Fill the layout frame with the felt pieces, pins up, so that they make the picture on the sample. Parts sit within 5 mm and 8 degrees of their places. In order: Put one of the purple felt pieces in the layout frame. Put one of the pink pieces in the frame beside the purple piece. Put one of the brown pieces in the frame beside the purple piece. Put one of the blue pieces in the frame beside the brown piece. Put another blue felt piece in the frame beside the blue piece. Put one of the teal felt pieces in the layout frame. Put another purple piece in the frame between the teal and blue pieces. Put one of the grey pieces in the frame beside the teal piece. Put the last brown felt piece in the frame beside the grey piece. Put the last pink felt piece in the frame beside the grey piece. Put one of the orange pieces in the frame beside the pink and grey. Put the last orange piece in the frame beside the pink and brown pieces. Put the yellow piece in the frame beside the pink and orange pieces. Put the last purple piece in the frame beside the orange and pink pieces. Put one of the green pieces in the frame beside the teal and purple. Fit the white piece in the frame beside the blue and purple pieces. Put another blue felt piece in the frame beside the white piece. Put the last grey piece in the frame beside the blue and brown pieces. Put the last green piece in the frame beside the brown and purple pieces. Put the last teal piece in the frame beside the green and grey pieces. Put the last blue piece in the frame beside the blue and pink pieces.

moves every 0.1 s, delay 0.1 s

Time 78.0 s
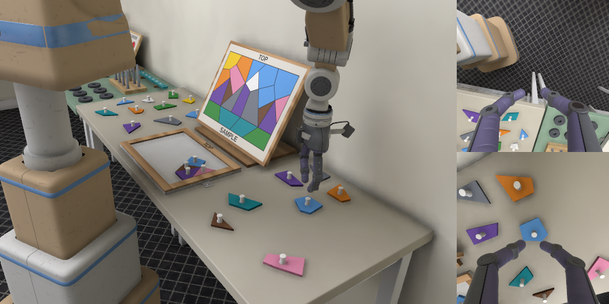C527 R551616442500600500515500401023t500480646i500519646e536505409 L341587562499600499425500566025t500521646i500479646e295495549

R499509500
R499506500
R499504499
R499502499
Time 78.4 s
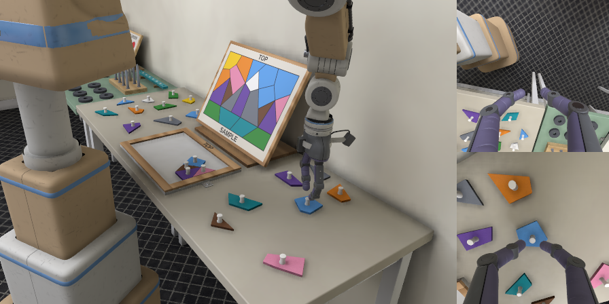C527 R551621442500600500515500401023t500480646i500519646e537507412 L341587562499600499425500566025t500521646i500479646e295495549

hold
hold
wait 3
R498499500
hold
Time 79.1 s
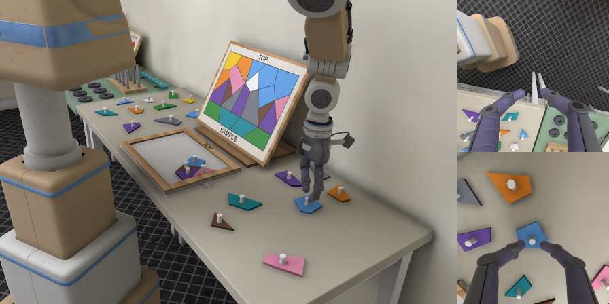C527 R551621442500600500515500401023t500480646i500519646e537507412 L341587562499600499425500566025t500521646i500479646e295495549

hold
hold
R499501500
R499504500
R500505499
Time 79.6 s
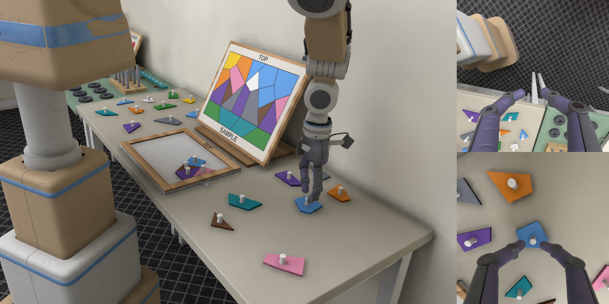C527 R551622442500600500515500401023t500480646i500519646e537507413 L341587562499600499425500566025t500521646i500479646e295495549

R500505500
R499505500
R499504500
R499502500
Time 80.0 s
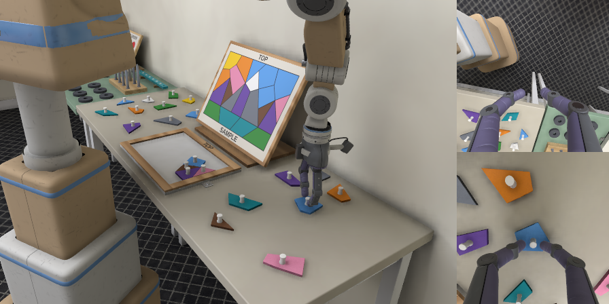C527 R551625442500600500515500401023t500480646i500519646e537509415 L341587562499600499425500566025t500521646i500479646e295495549

R499501499
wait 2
R499498500
hold
Rt500505500i500496500
hold
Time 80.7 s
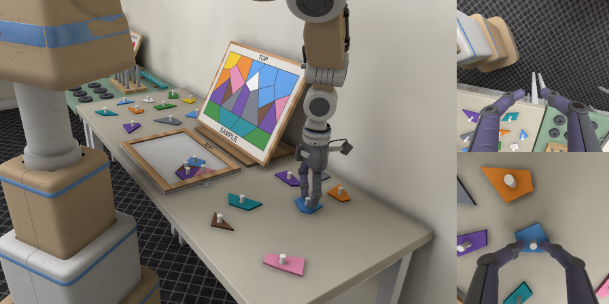C527 R551626443500600500515500401023t500480646i500519646e537509415 L341587562499600499425500566025t500521646i500479646e295495549

Rt500505500
Rt500505500i500496500
Rt500504500
Rt500505500i500496500
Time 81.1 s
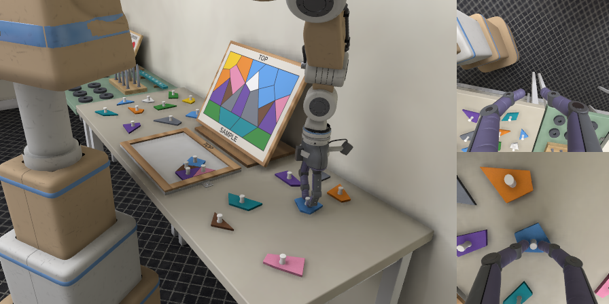C527 R551626443500600500515500401013t500486646i500515646e537509415 L341587562499600499425500566025t500521646i500479646e295495549

Rt500500501i500499500
Rt500502499i500496499
Ri500496498
Rt500504498i500494498
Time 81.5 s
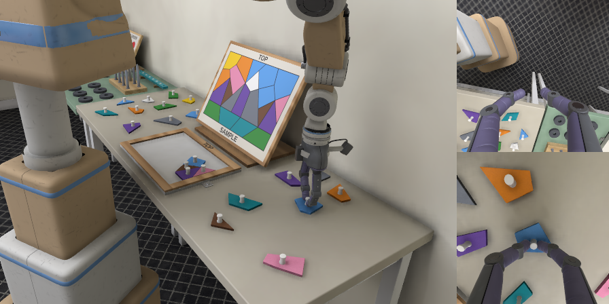C527 R551626443500600500515500401009t500488646i500514646e537509415 L341587562499600499425500566025t500521646i500479646e295495549

Ri500495499
Ri500496499
hold
R499498500
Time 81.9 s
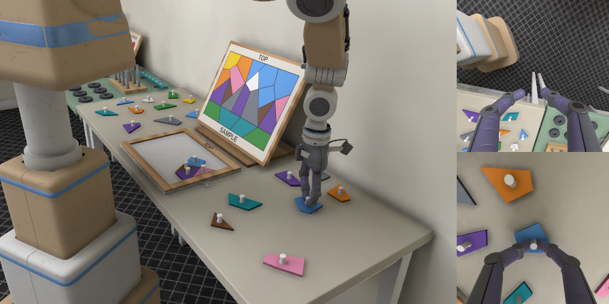C527 R551626443500600500515500401007t500489646i500513646e537509415 L341587562499600499425500566025t500521646i500479646e295495549

R499493499
R499486499
R498480500
R496477501500502500500
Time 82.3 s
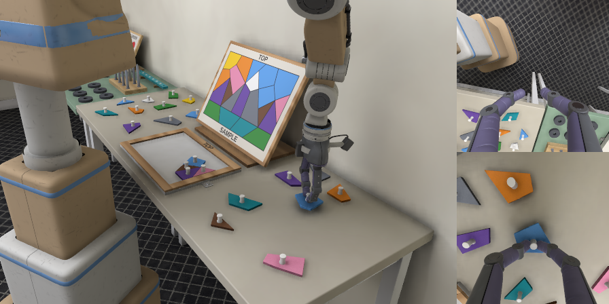C527 R551622443500600500515500401007t500489646i500513646e537508413 L341587562499600499425500566025t500521646i500479646e295495549

R492480506500509500500
R488486511500515500500
R485490514500518500500
R484493514500519500500
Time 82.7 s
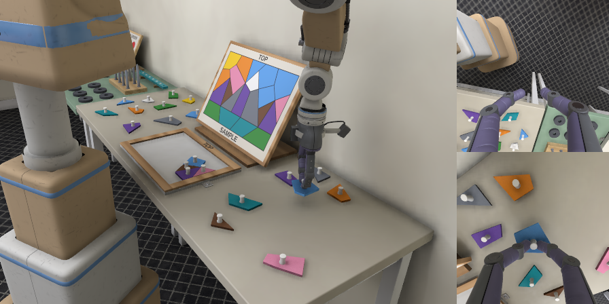C527 R547615446501600501500501400007t500489646i500513646e537505410 L341587562499600499425500566025t500521646i500479646e295495549

R484494514500519500500
R484495513500519501500
R483496514500519501500
R484496513500519500500
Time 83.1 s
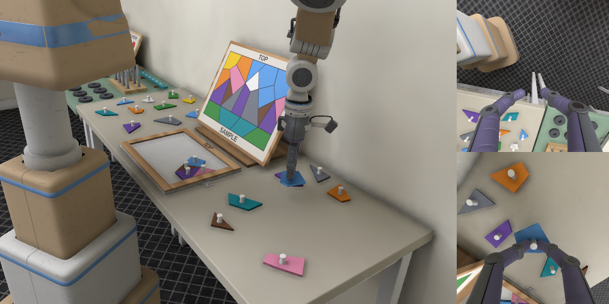C527 R540613452500600501472501404007t500489646i500513646e537505412 L341587562499600499425500566025t500521646i500479646e295495549

R484496513500519500500
R484496513500519500500
R484496513500518501500
R485497513500519500500
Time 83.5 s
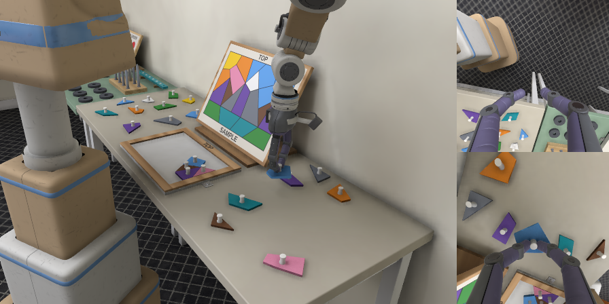C527 R534612458501600500447500415007t500489646i500513646e538506416 L341587562499600499425500566025t500521646i500479646e295495549

R485497514500519500500
R484497514500519500500
R484498514500519500500
R485498513500519500500
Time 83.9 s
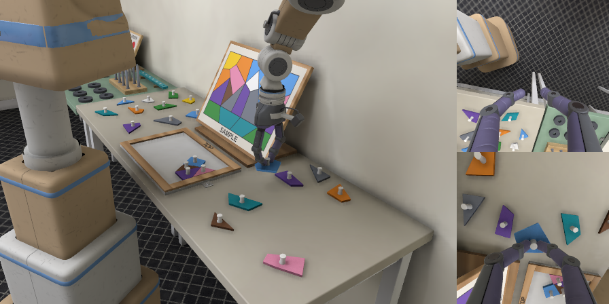C527 R528611464501600500426501433007t500489646i500513646e539508422 L341587562499600499425500566025t500521646i500479646e295495549

R485499513500519501500
R485499512500519500500
R484499513500519500500
R484498514500519500500
